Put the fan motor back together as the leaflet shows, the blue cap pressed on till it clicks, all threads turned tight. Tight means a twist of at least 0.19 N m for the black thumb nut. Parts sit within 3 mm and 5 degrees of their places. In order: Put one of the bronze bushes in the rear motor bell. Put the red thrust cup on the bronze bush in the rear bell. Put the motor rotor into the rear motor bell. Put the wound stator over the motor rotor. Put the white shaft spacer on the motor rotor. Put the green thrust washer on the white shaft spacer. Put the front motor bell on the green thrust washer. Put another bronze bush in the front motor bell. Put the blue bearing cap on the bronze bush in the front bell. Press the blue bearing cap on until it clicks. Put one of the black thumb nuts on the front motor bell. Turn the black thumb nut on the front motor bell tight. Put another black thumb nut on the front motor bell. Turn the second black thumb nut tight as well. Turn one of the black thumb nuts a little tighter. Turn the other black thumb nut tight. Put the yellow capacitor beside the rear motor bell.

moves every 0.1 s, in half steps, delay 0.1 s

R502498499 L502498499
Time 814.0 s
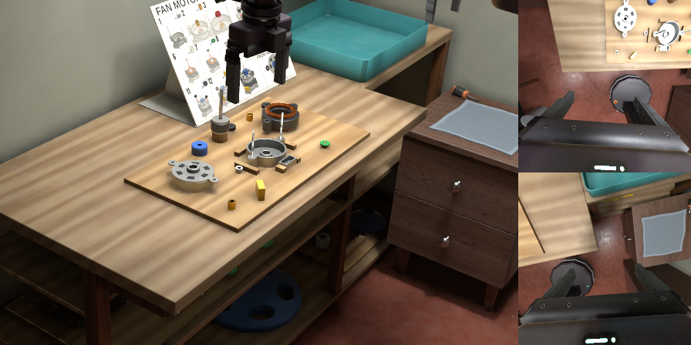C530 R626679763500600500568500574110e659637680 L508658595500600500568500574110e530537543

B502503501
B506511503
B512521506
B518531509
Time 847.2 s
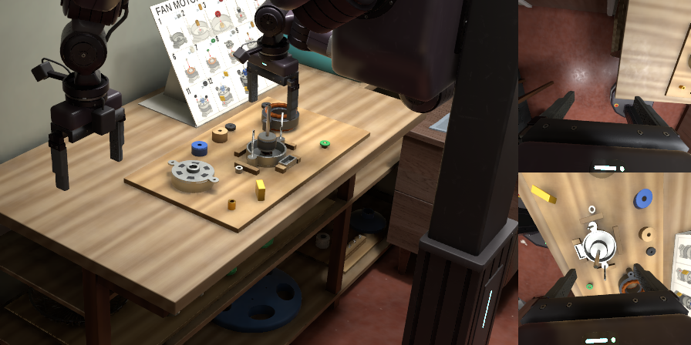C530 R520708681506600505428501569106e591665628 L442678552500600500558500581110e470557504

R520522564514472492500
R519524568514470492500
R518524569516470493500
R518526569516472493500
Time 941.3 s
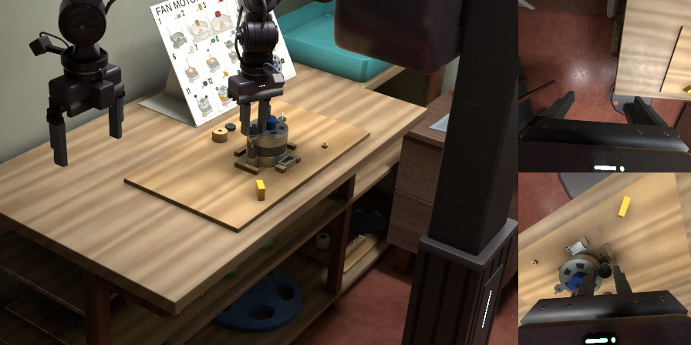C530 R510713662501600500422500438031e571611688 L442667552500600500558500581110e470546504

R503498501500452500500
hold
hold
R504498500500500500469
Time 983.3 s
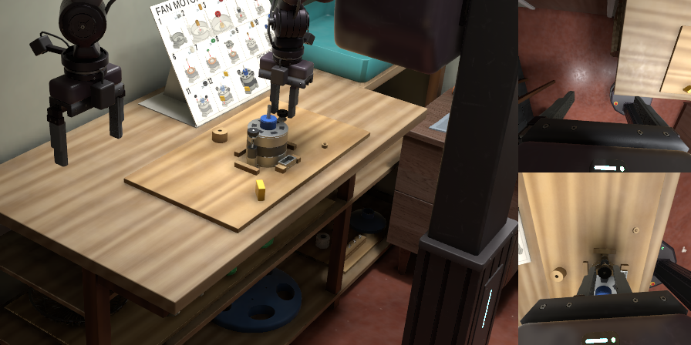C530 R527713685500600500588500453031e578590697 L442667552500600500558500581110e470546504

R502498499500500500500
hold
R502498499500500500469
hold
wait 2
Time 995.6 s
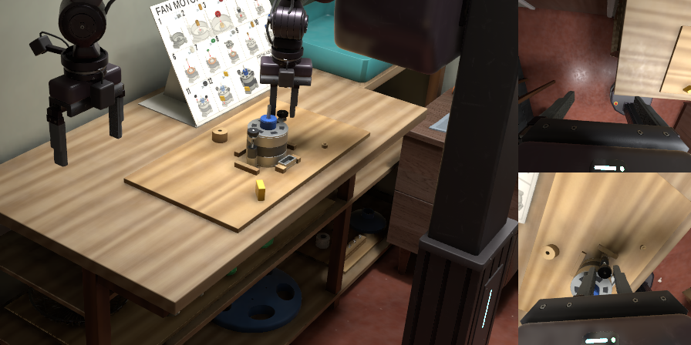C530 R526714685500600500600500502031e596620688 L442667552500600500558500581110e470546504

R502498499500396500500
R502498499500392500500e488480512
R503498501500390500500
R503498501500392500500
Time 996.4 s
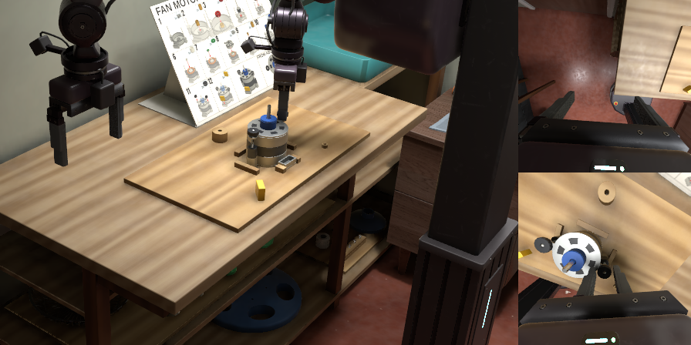C530 R526714685500600500499500600031e594613692 L442667552500600500558500581110e470546504

R503498501500392500500
R502500499500392500500
R502498499500392500500
R501498497500392500500
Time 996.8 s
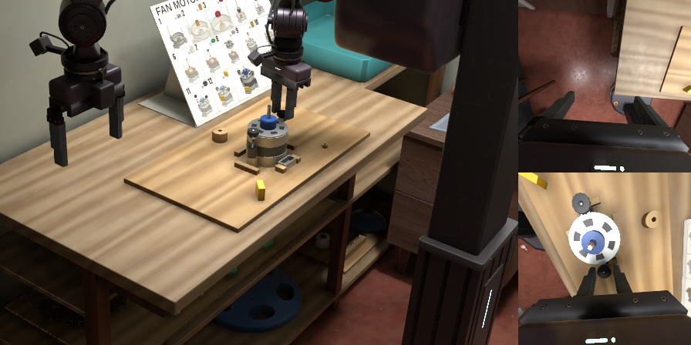C530 R526714685500600500425500566031e591609694 L442667552500600500558500581110e470546504

R502498499500392500500e484480507
R502498499500392500500
R502498499498392501500
R504500498498392501500
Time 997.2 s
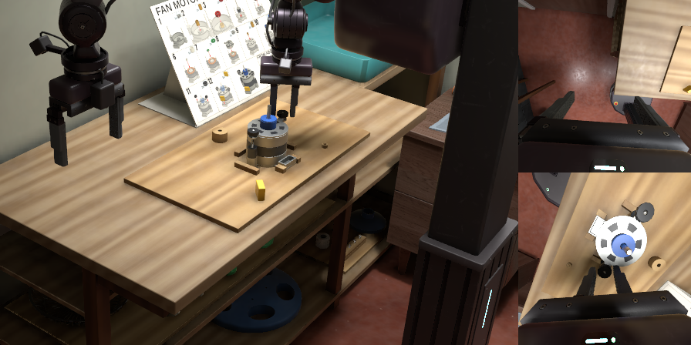C530 R526714685501600500401501490031e589605695 L442667552500600500558500581110e470546504

R502500499501392502500
R500498500501392502500e479482503
R502498499500392500500
R502498499500392500500
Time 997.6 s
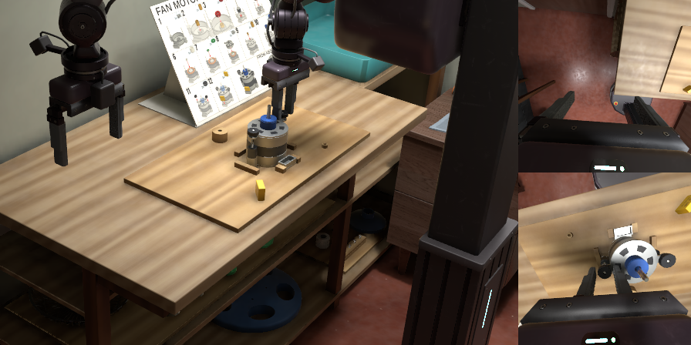C530 R527714685500600500433500426031e586601696 L442667552500600500558500581110e470546504

R504500498500392500500
R502498499500392500500e477478502
R502498499500392500500
R502498499500392500500
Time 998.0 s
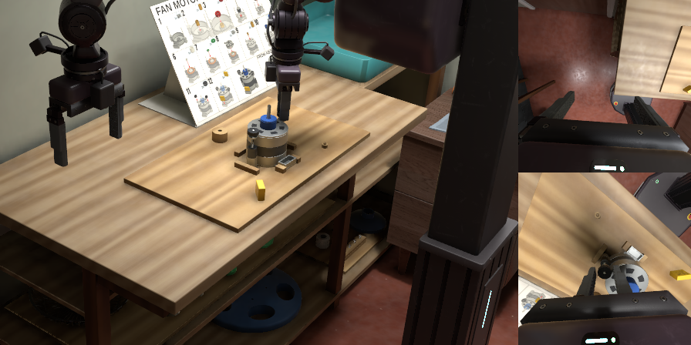C530 R526714685500600500520500402031e583597697 L442667552500600500558500581110e470546504

R502498499500392500500
R502498499498400501500
R503500501500438500500
R502500499500478500500
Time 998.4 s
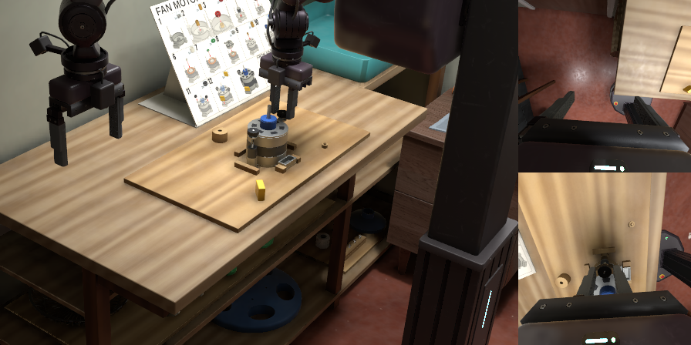C530 R526714685500600500584500446031e579592697 L442667552500600500558500581110e470546504

R502498499
hold
R502498499500502500468
hold
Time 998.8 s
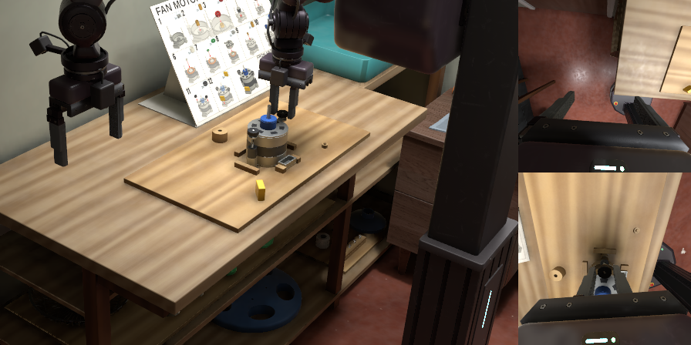C530 R526714685500600500589500455031e579592697 L442667552500600500558500581110e470546504

hold
hold
hold
hold
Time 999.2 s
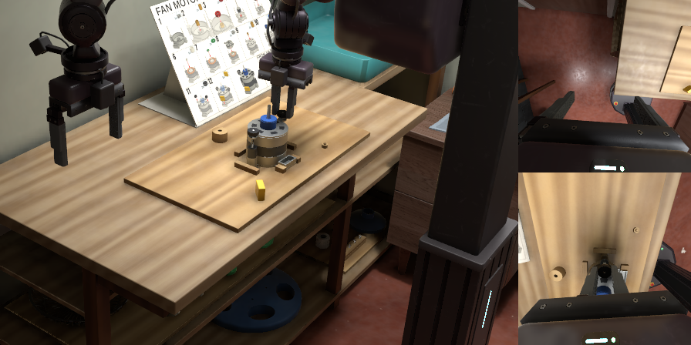C530 R526714685500600500589500454023e579592697 L442667552500600500558500581110e470546504

R503500501500508500500
R503500501500546500500
R503500501500586500500
R503500501500604500500e513520499
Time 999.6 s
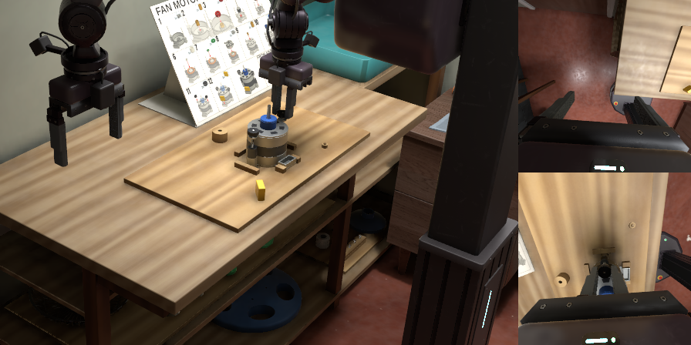C530 R526714685500600500575500434023e580593697 L442667552500600500558500581110e470546504

R502500499500608500500
R502500499500608500500
R502500499500608500500
R502500499500608500500
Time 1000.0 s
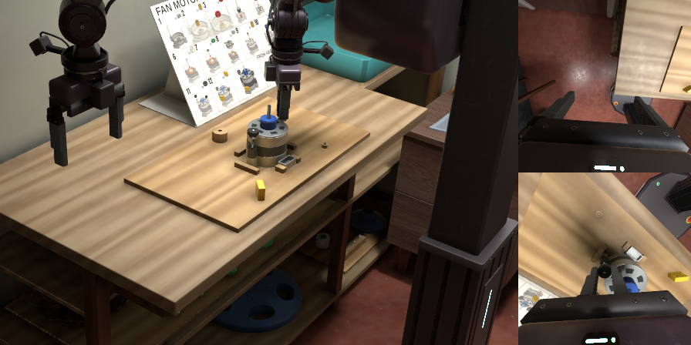C530 R526714685500600500503500400023e583597697 L442667552500600500558500581110e470546504

R502500499502608499500e507516497
R502500499502608499500
R502500499500608500500
R502500499500608500500
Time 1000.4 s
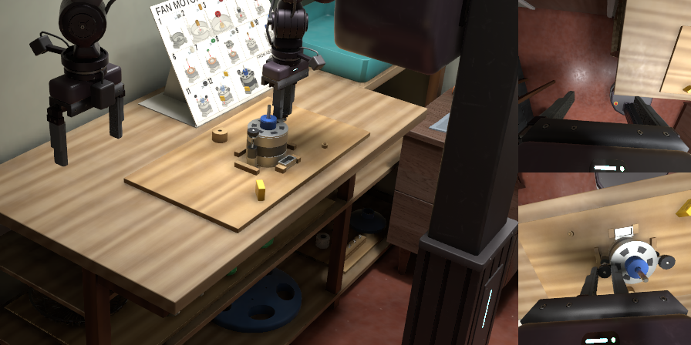C530 R526714685500600500436500424023e587601696 L442667552500600500558500581110e470546504

R502500499500608500500
R502500499500608500500e504516494
R502500499500608500500
R502500499500608500500
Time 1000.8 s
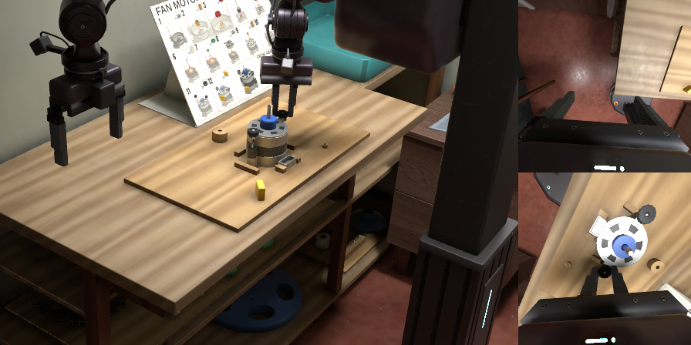C530 R526714685500600500400500496023e590605695 L442667552500600500558500581110e470546504

R502500499500608500500
R502500499500610500500
R502500499500608500500e499516494
R502500499500608500500
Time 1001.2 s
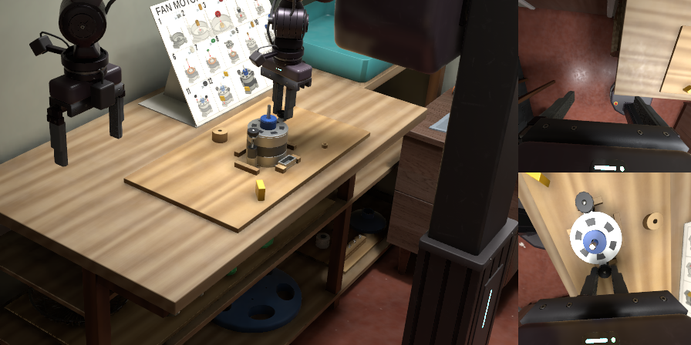C530 R527714685500600500430500571023e592610694 L442667552500600500558500581110e470546504

R502500499500608500500
R502500499500608500500
R502500499500608500500
R500500500500608500500
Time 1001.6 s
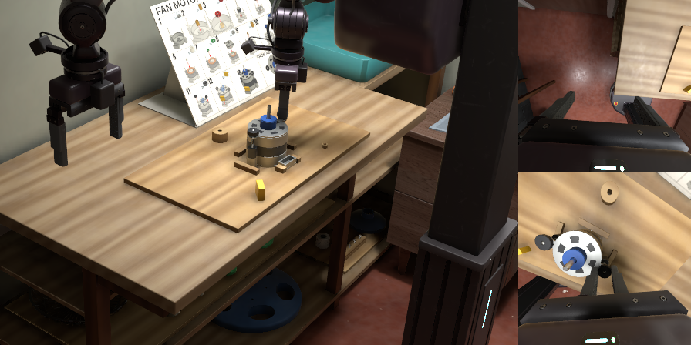C530 R527714685500600500516500599023e594613692 L442667552500600500558500581110e470546504

R500500500500608500500e499514492
R500500500500608500500
R500500500500610500500
R503500501500608500500
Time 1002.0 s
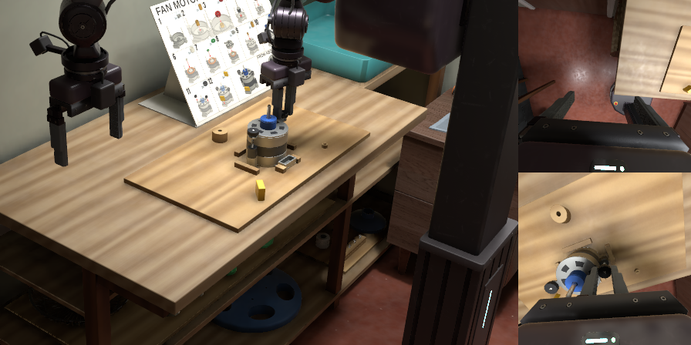C530 R527714685500600500584500555023e595617690 L442667552500600500558500581110e470546504

R503500501500600500500
R503500501500562500500
R503498501500522500500
hold
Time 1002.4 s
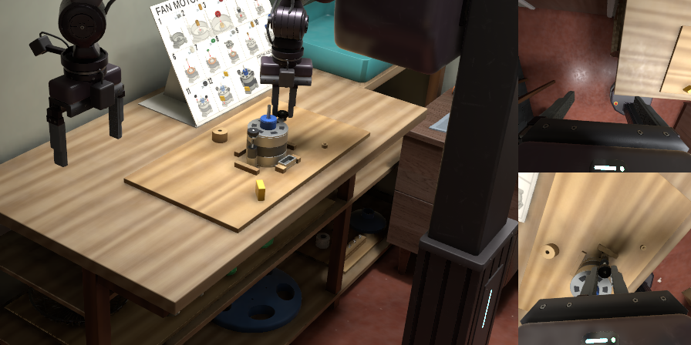C530 R526714685500600500600500500023e597620688 L442667552500600500558500581110e470546504

hold
R503498501500500500510
R503498501500500500508
hold
R503498501500498500500
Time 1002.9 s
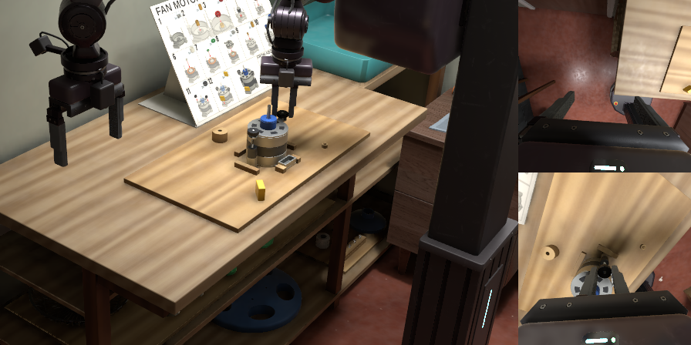C530 R527714685500600500600500498032e597620688 L442667552500600500558500581110e470546504

R502500499500490500500
R501500497500454500500e488488508
R501498497500414500500
R502498499500394500500
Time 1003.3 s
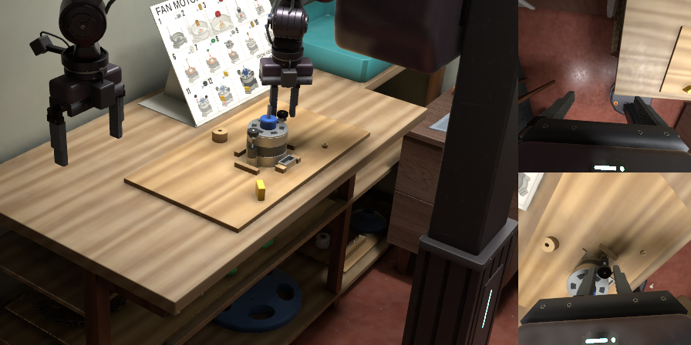C530 R526714685500600500597500523031e596619689 L442667552500600500558500581110e470546504

R502500499500392500500
R502498499500392500500
R502498499500392500500
R502498499500392500500e487480510
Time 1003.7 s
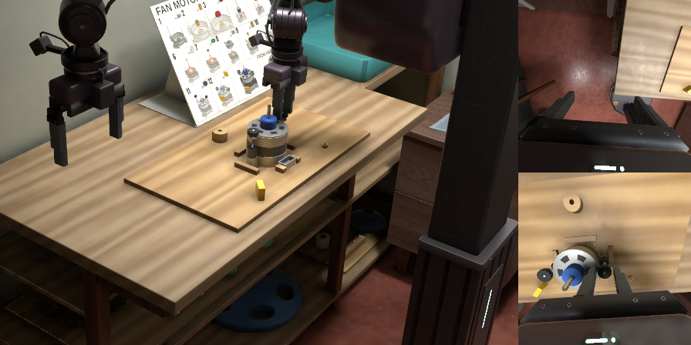C530 R526714685501600500549500587031e595616691 L442667552500600500558500581110e470546504

R502498499500392500500
R502500499500392500500
R504500498498392501500
R502498499500392500500
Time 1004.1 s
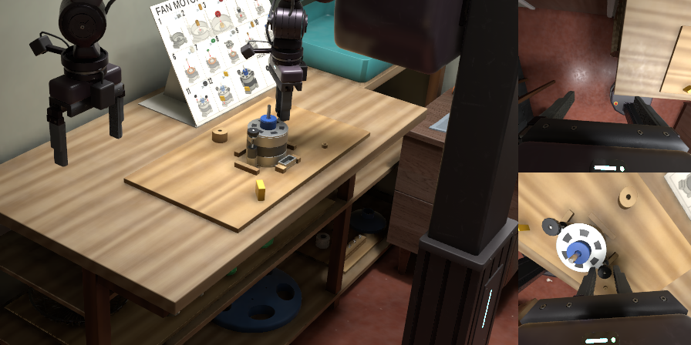C530 R526714685500600500468500595031e593612693 L442667552500600500558500581110e470546504

R502498499500392500500
R502498499500392500500e484480507
R502498499500392500500
R502498499500392500500
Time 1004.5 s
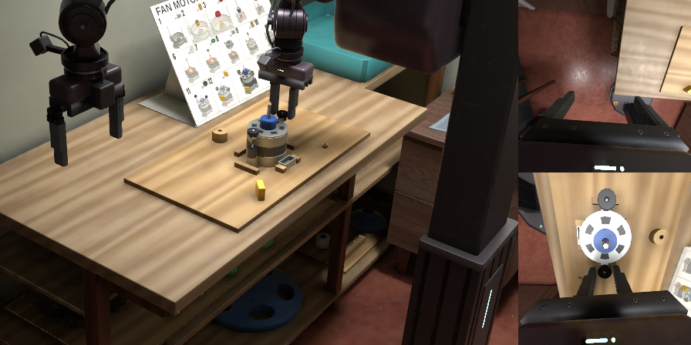C530 R526714685500600500409500540031e591608694 L442667552500600500558500581110e470546504

R504500498500392500500
R502500499498392501500
R502498499498392501500e483480506
R502498499500392500500
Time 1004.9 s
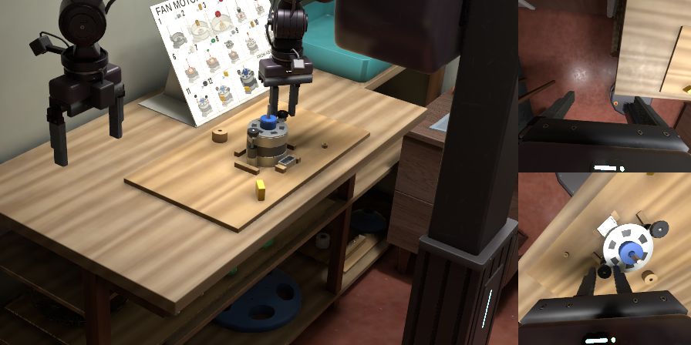C530 R527714685501600499409500460031e589605695 L442667552500600500558500581110e470546504

R502498499501392502500
R502498499500392500500
R503498501500392500500
R502500499500392500500e477478502
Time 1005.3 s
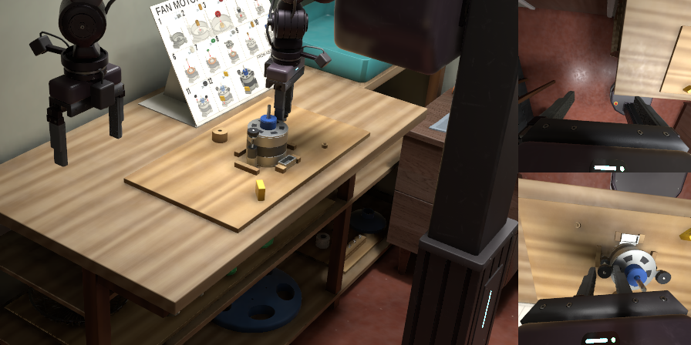C530 R526714685501600500468500405031e586600696 L442667552500600500558500581110e470546504

R502500499500392500500
R502498499498392501500
R504498498498392501500
R502498499500392500500
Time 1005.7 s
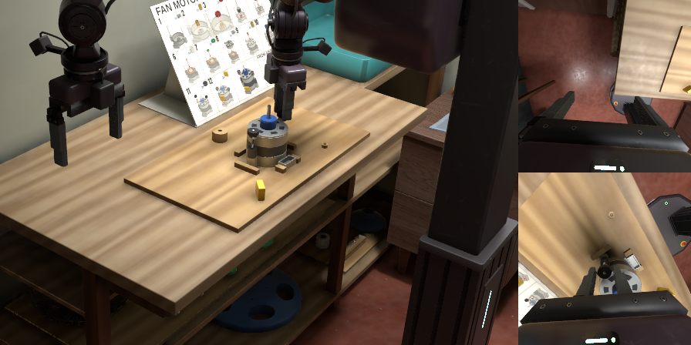C530 R526714685500600500549500413031e582595697 L442667552500600500558500581110e470546504

R502498499500400500500
R502498499500438500500
hold
hold
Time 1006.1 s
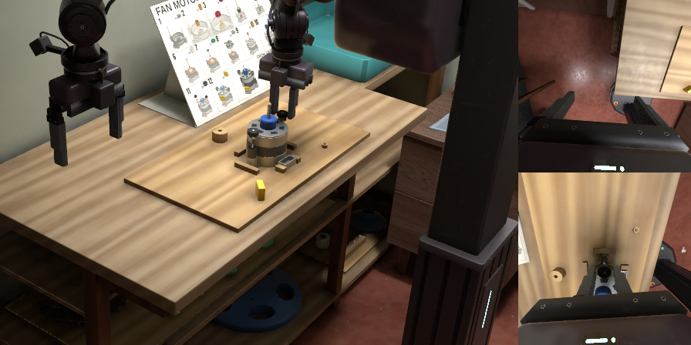C530 R527714685501600500589499454031e579592697 L442667552500600500558500581110e470546504

hold
R503500501500500500469
hold
hold
hold
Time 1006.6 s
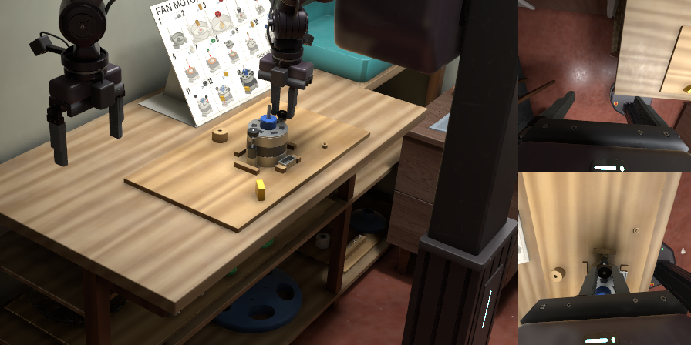C530 R527714685501600500589499454026e579592697 L442667552500600500558500581110e470546504

hold
hold
R502498499500524500500
R502498499500568500500e506512499
R502498499501600502500
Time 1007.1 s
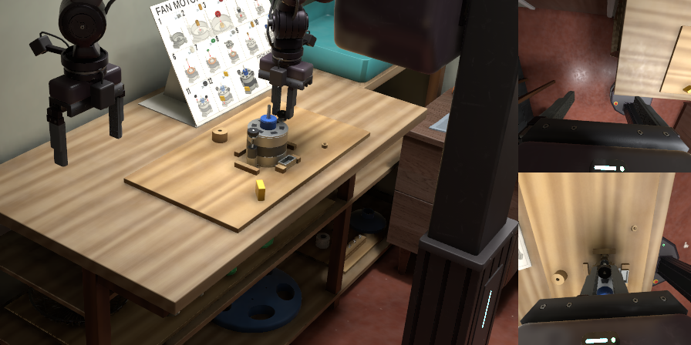C530 R527714685501600500581499442023e579592697 L442667552500600500558500581110e470546504

R502498499501608502500
R502498499500608500500
R502498499500608500500
R502498499500608500500
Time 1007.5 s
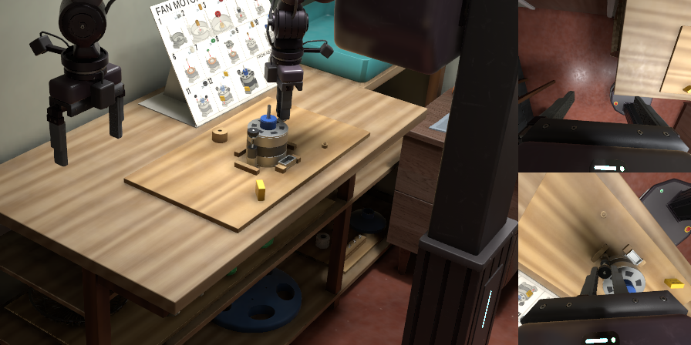C530 R527714685501600500513500401023e583597697 L442667552500600500558500581110e470546504

R500498500500608500500e505516496
R500498500502608499500
R500498500502608499500
R502498499500608500500
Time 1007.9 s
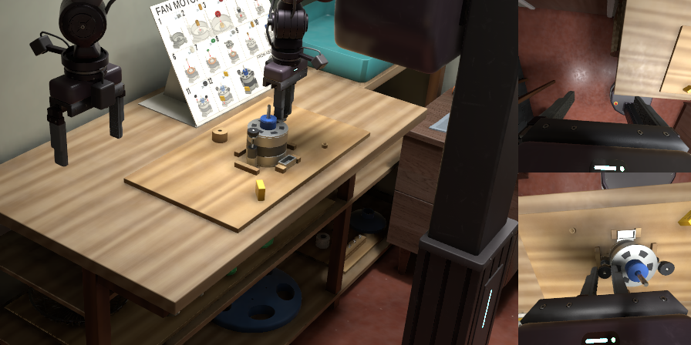C530 R526714685501600500444500417023e586601696 L442667552500600500558500581110e470546504

R502498499500608500500
R502498499502608499500
R502498499502608499500e502514495
R502498499500608500500
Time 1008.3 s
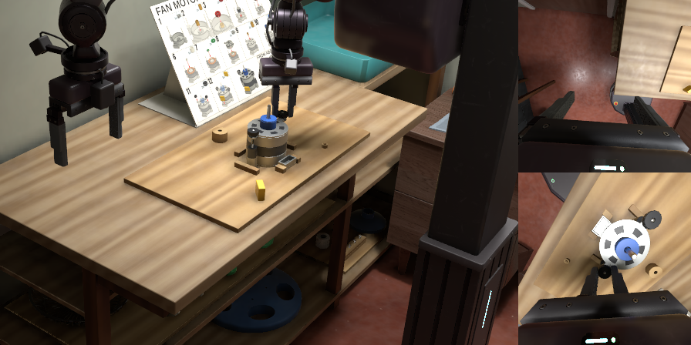C530 R526714685500600500401500486023e589606695 L442667552500600500558500581110e470546504

R502498499500608500500
R503498501500608500500
R503498501500608500500
R503498501502608499500
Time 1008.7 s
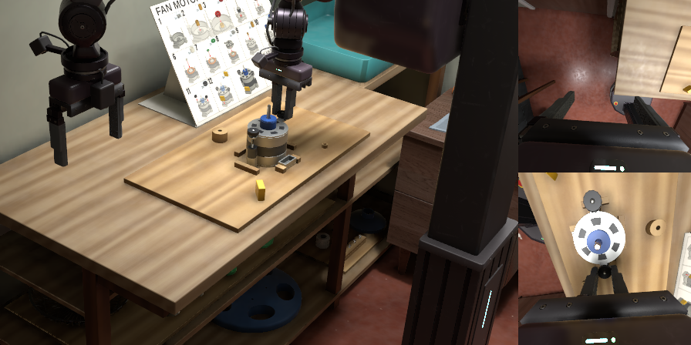C530 R526714685500600500430500571023e592609694 L442667552500600500558500581110e470546504

R504498498500608500500e499514494
R504498498500608500500
R504498498500608500500
R504498498500608500500
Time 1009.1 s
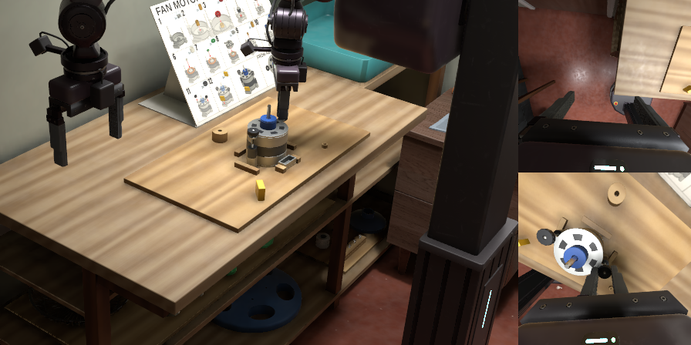C530 R526714685500600500495500600023e593612692 L442667552500600500558500581110e470546504

R504498498500608500500
R504498498500608500500
R502498499500608500500e499514492
R502498499500608500500
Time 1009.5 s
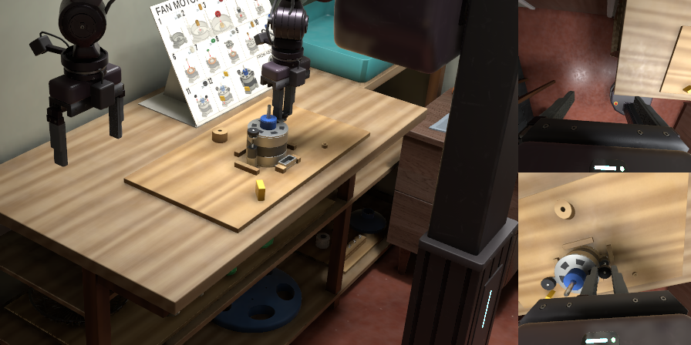C530 R526714685500600500577500563023e596617690 L442667552500600500558500581110e470546504

R502498499500608500500
R502498499500584500500
R502498499500540500500
hold
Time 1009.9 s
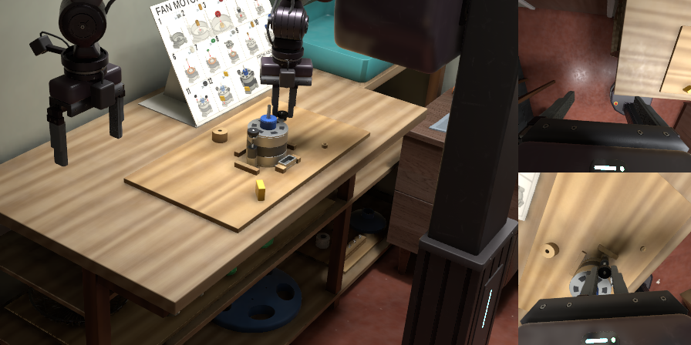C530 R526714685500600500600500503023e597620688 L442667552500600500558500581110e470546504

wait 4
R501498497
hold
hold
R501498497500500500510
R501498497500500500508
hold
hold
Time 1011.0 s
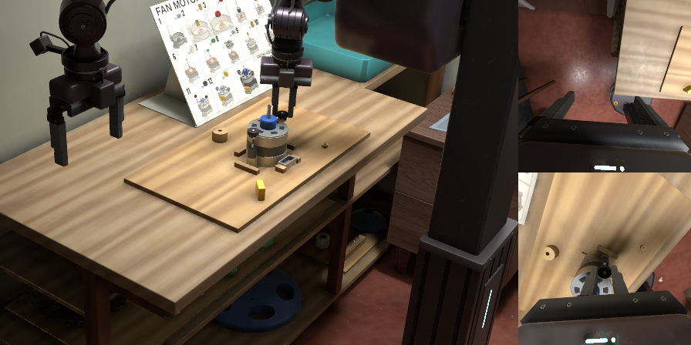C530 R526714685500600500600500499023e597620688 L442667552500600500558500581110e470546504

hold
hold
R503498501500474500500
R503498501500430500500
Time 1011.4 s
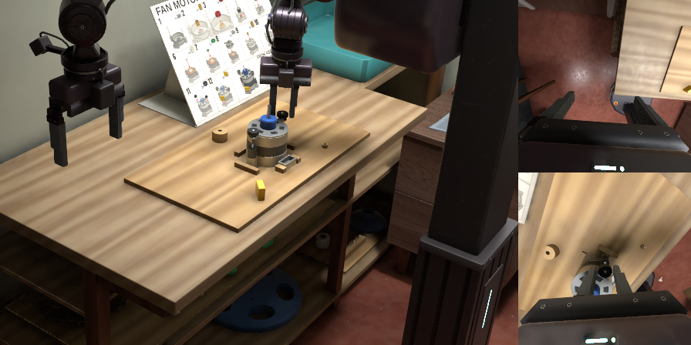C530 R526714685500600500600500502031e597620688 L442667552500600500558500581110e470546504

R502498499500402500500e488482512
R502500499500394500500
R503498501500392500500
R504498498500392500500
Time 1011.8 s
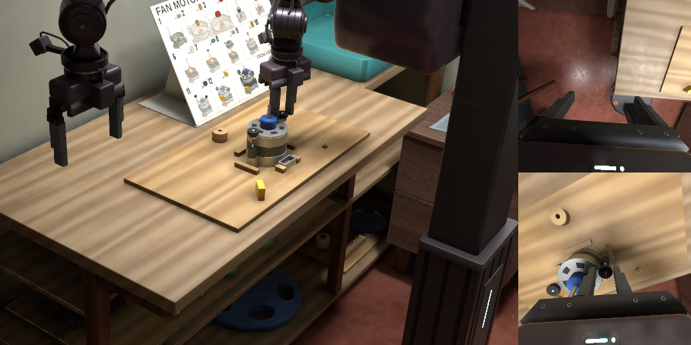C530 R526714685500600500573500568031e595617690 L442667552500600500558500581110e470546504

R502498499500392500500
R502500499500392500500e484482509
R502500499500392500500
R502498499500392500500
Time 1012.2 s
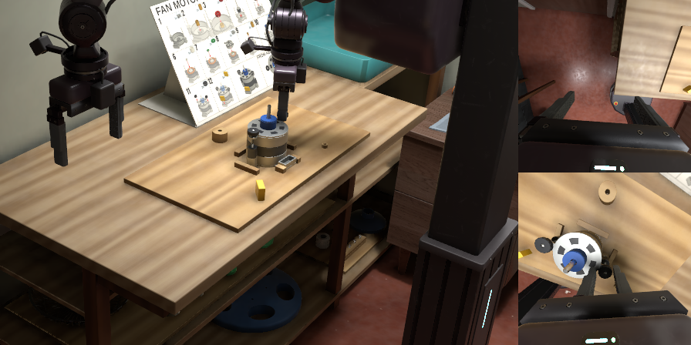C530 R526714685500600500509500600031e593613692 L442667552500600500558500581110e470546504

R502498499500392500500
R503498501500392500500
R502498499500392500500e485480507
R502498499500392500500
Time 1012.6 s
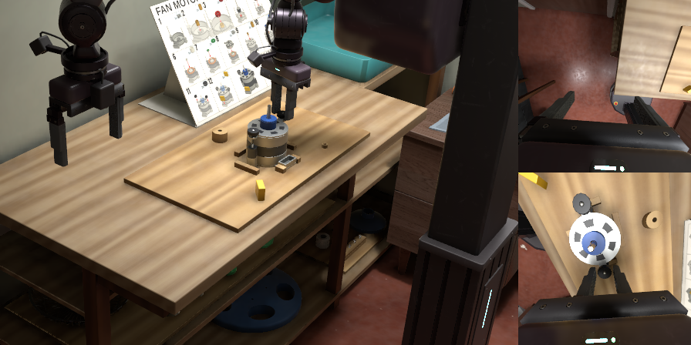C530 R526714685501600500425500566031e592610693 L442667552500600500558500581110e470546504

R502498499498392501500
R502500499498392501500
R502500499500392500500
R501498497500392500500e481478506
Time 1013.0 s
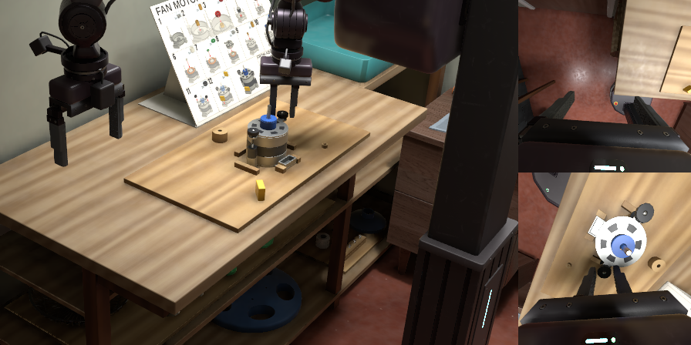C530 R526714685500600500401500489031e589606695 L442667552500600500558500581110e470546504

R502498499500392500500
R502498499501392502500
R502498499500392500500
R503498501500392500500
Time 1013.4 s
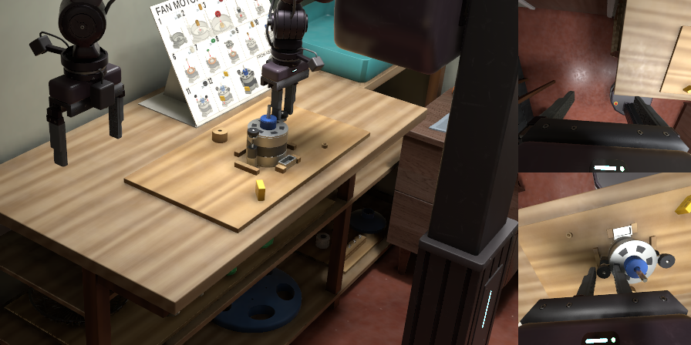C530 R526714685500600500441500419031e586602696 L442667552500600500558500581110e470546504

R503500501498392501500
R502500499498392501500e477478502
R502498499500392500500
R501498497500394500500
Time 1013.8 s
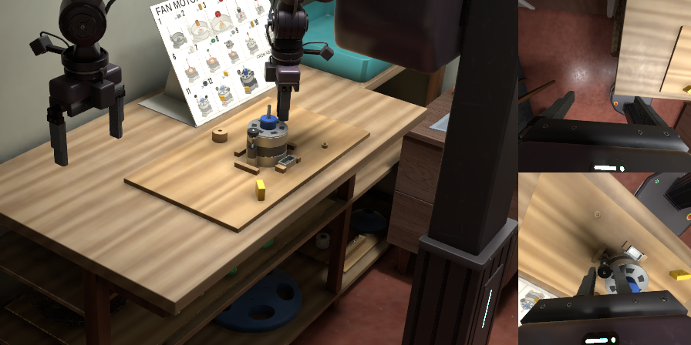C530 R526714685500600500510500400031e583597697 L442667552500600500558500581110e470546504

R502498499500392500500
R502498499500392500500
R502498499500418500500
R504500498500462500500
